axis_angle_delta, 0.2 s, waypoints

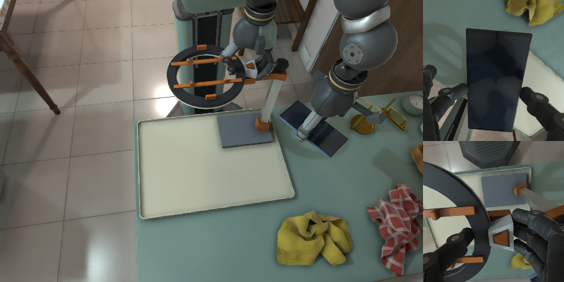R 393 -36 309, -2 -1 -100, 16 99 -1, 48, tips 0 -34 144, 23 32 146, 0 32 146, -23 31 146. L 576 68 288, -1 3 -100, 44 -90 -3, 65, tips 0 43 145, 23 -78 145, 0 -40 147, -23 -77 145. Base. Camera 827 -274 806, -46 17 -87, 28 96 4

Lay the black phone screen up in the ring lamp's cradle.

right position: 0.1 -0.1 1.7; rotation: -0.55 -0.83 0.04 0.4; gripper: 7.0; thumb: 0.0 -0.9 0.0; index: 0.0 0.8 0.0; middle: 0.0 1.3 0.1; ring: 0.0 1.1 0.0
left position: -1.2 -1.6 1.9; rotation: 0.01 -0.03 1.00 20.2; gripper: 5.0; thumb: 0.0 -1.5 -0.2; index: 0.0 0.0 0.0; middle: 0.0 2.2 -0.4; ring: 0.0 -0.1 0.0
base: 0.0 0.0 0.0
